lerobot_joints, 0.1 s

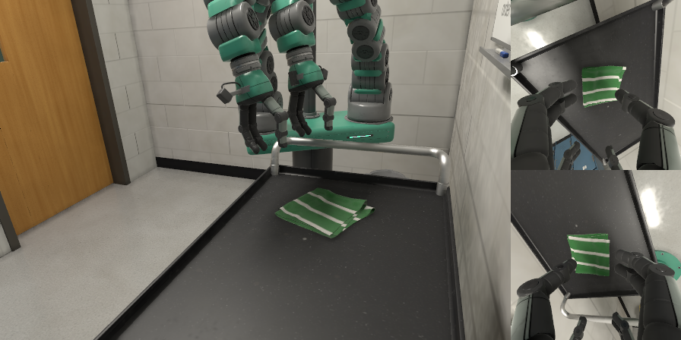R joints 30 9 -13 19 43 23 116, 684 -272 1014, 25 22 -94, -77 -55 -33, 55, tips 0 -37 146, 12 35 147, -12 35 147. L joints -34 12 -7 16 -7 24 -101, 598 -151 1013, 30 15 -94, 77 54 33, 55, tips 0 37 145, 12 -35 147, -12 -36 147. Camera 1387 -367 1252, -92 8 -39, 11 99 -6
{"right_j1.pos": 29.5, "right_j2.pos": 8.8, "right_j3.pos": -13.4, "right_j4.pos": 18.7, "right_j5.pos": 43.3, "right_j6.pos": 23.1, "right_j7.pos": 116.2, "right_grip.pos": 44, "right_thumb_x.pos": 0.0, "right_thumb_y.pos": -36.9, "right_thumb_z.pos": 145.5, "right_index_x.pos": 11.5, "right_index_y.pos": 35.4, "right_index_z.pos": 146.6, "right_middle_x.pos": -11.5, "right_middle_y.pos": 35.4, "right_middle_z.pos": 146.7, "left_j1.pos": -33.8, "left_j2.pos": 11.7, "left_j3.pos": -6.9, "left_j4.pos": 16.0, "left_j5.pos": -7.5, "left_j6.pos": 24.5, "left_j7.pos": -101.0, "left_grip.pos": 44, "left_thumb_x.pos": 0.0, "left_thumb_y.pos": 37.1, "left_thumb_z.pos": 145.5, "left_index_x.pos": 11.5, "left_index_y.pos": -35.3, "left_index_z.pos": 146.8, "left_middle_x.pos": -11.5, "left_middle_y.pos": -35.7, "left_middle_z.pos": 146.8}

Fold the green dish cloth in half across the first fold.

{"done": true}
